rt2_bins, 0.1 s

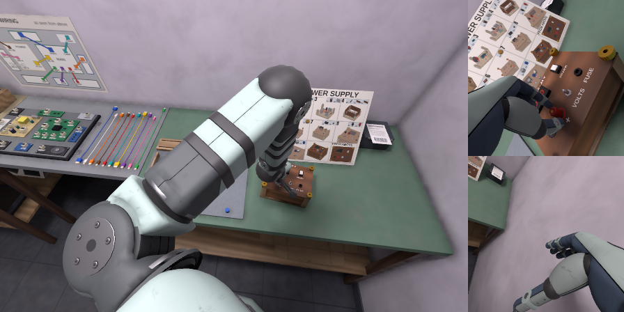R 332 -454 549, 0 0 -100, 100 0 0, 81, tips 13 -10 103, 18 89 104, 3 90 105, -11 90 102. L 525 217 96, 4 1 -100, -99 -12 -4, 11, tips 13 -23 105, 12 -56 106, 5 -37 57, -9 -35 51. Base. Head 43 52. Camera 109 51 764, 45 42 -79, 69 -73 0

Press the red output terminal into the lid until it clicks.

0 128 128 128 128 128 128 0 128 128 128 128 128 128 128 128 128 128 128 128 128 128 128 128 128 128 220 128 128 128 128 128 128 128 127 128 128 128 128 128 128 128 128 128
